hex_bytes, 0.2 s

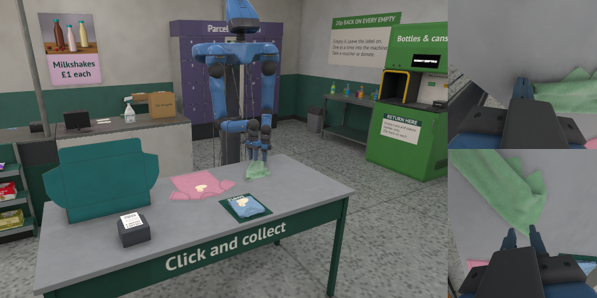R 188 712 1787, 3 100 -4, 74 -5 -67, 30. L 291 809 2002, -2 100 -9, -32 -9 -94, 1. Base. Camera 830, 0 34 94, 100 1 0

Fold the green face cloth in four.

8CC8A0850811815669B61800800800800800800FC9800800800
